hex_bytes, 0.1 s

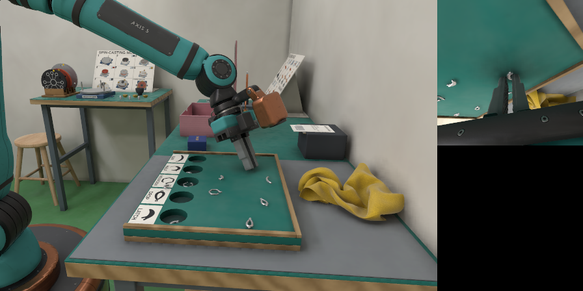R 77 263 650, 37 86 -35, 68 0 73, 8. Camera 303, 0 32 95, 100 -1 0

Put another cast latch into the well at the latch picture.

8008008008058027FAF88
